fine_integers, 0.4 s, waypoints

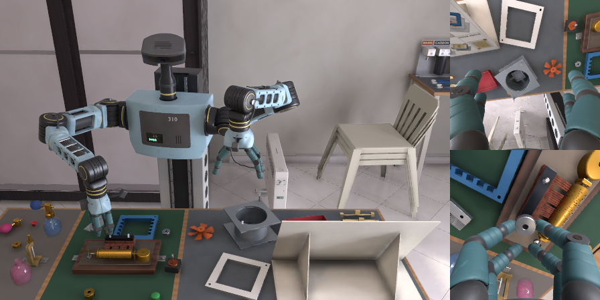R 523 -93 900, 0 0 -100, 78 62 0, 22, tips 18 -19 131, 19 20 131, -19 12 129, -19 -12 129. L 453 332 1122, 0 0 -100, 0 -100 0, 112, tips 19 66 131, 19 -66 131, -19 -66 131, -19 66 131. Base. Camera 1536 478 1733, -88 -15 -45, -17 99 0
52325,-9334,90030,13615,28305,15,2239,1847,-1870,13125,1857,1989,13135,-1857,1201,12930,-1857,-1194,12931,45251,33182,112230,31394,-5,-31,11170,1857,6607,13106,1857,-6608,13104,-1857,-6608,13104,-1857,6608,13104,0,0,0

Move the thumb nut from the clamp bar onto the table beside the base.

51724,-16904,90630,15708,27201,-30,750,1848,-1313,12997,1857,1142,12905,-1857,1185,12868,-1857,-1170,12907,45224,33189,112239,31404,-4,-10,11170,1857,6607,13106,1857,-6608,13105,-1857,-6608,13104,-1857,6608,13104,12,-1,0
